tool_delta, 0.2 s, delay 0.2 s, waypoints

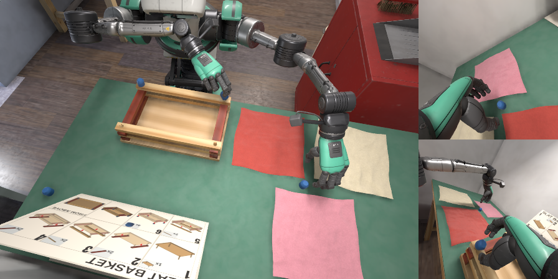R 48 582 518, 33 92 -20, 49 -35 -80, 44, tips 15 18 124, 23 76 125, 6 76 126, -10 40 66, -21 39 59. L 315 615 228, 0 100 0, -16 0 99, 60, tips 15 -9 124, 21 -84 126, 4 -84 125, -13 -85 122, -28 -87 109. Base. Camera 1511, 1 88 48, 100 -1 0

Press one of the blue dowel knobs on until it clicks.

R500500507500500500501t500500500m500500500r500500500l500501501 L501500499t500500500i500501500m500500500r500500500l500500500 B500500499
